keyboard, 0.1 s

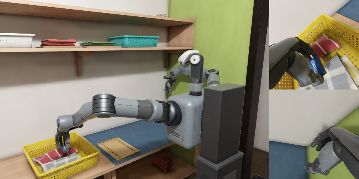R 311 388 1759, 0 100 0, -14 0 99, 45, tips 17 16 124, 26 78 124, 6 78 125, -15 78 121. L -421 561 1054, 1 100 0, 58 0 -81, 49, tips 16 -12 124, 26 -77 125, 6 -78 124, -15 -71 121. Base. Camera 663, 0 20 98, 100 2 0

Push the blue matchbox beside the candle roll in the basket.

L> a5 r1 w10 x15
